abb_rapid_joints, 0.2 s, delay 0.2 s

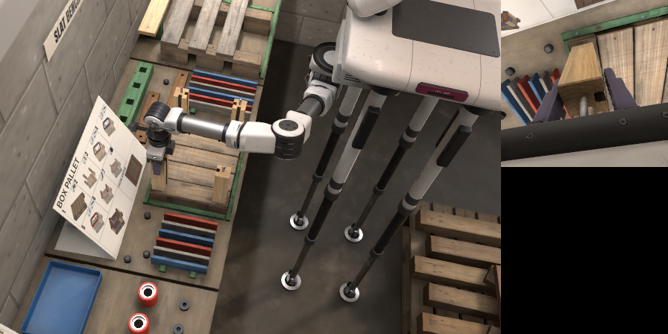R joints -79 105 99 90 75 82 -9, 697 319 186, 0 0 -100, 0 -100 0, 53. Torso joints 684. Base. Camera 413 1268 1583, 0 -59 -81, -98 -17 12
MoveAbsJ [-79.3,104.9,98.6,89.9,75.2,82.0,-8.6], vmax, fine, tool0;
g_MoveTo 52.8;
Set_torso [684.1];
Set_base [0.0,0.0,0.0];

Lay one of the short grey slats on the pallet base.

MoveAbsJ [-79.5,107.0,96.6,89.2,73.1,84.2,-8.0], vmax, fine, tool0;
Set_base [0.0,-0.2,0.0];
